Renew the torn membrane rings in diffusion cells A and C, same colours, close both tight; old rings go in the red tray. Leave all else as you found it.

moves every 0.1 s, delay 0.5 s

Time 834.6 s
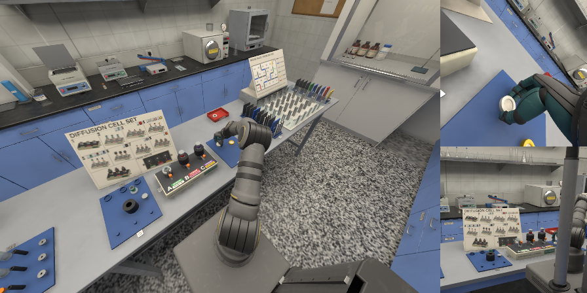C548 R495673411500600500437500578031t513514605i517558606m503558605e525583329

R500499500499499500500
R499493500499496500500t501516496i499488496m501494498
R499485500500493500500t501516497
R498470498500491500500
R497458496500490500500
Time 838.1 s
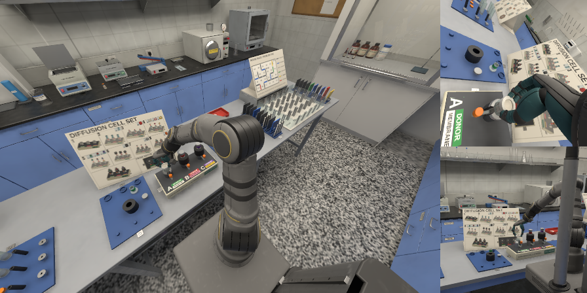C548 R433645346500600500401500511027t513516604i518555605m504556605e508557302

R499507502
R500505501
R501505501
hold
hold
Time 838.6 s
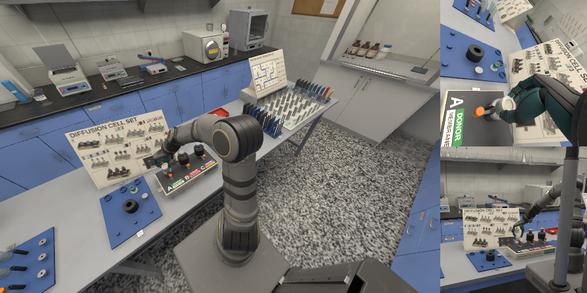C548 R432647347500600500401500510027t513516604i518555605m504556605e508558303

R500500500
hold
hold
Rt501508499i500495499m500497499
R500500501500501500500t500501500i500500501m500499500
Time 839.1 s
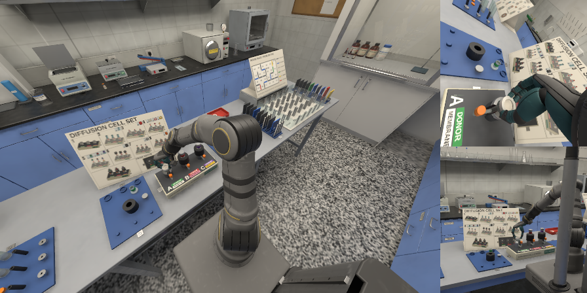C548 R432648347500600500401500511027t513516604i518555605m504556605e508558304

R500500501500502500500t500499500i500501500m500501500
Rt500499500i500501500m500502500
R500500500500502500500t500498500i500502499m500503500
R500499500500503500500t500498500i500503500m500503500
R500493500500507501500t500492500i500512499m500511500
R499487500500512501500i500513500m500512500
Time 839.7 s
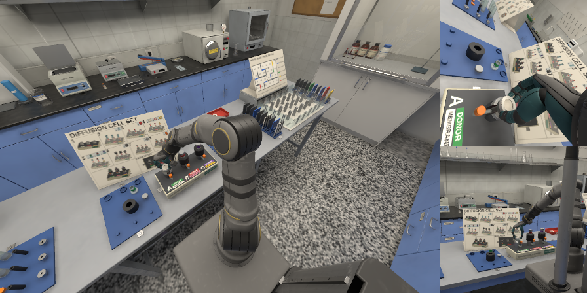C548 R432648347500600500401500511030t513514604i518557606m504556605e508558304

R490483496500516500500t500496500
R479483491500518500500
R462490484500519500500t500501500
R450498479500519500500
R442506476500519500500
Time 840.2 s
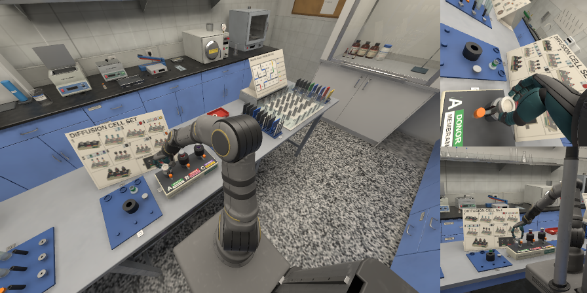C548 R432647347500600500402500519046t513508604i518566605m504566605e507557301

R440512475500518501500
R440518475501518501500
R442525476501518501500
R450532479501519500500
R460537483501519500500
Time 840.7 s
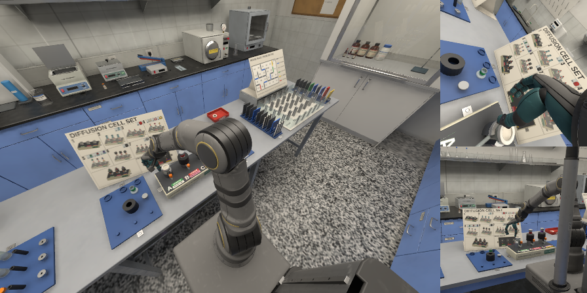C548 R415644339501600499411501546051t513507604i518571606m504571605e497556294

R474535490501519500500
R486529495501518501500
R495519499501514501500
hold
hold
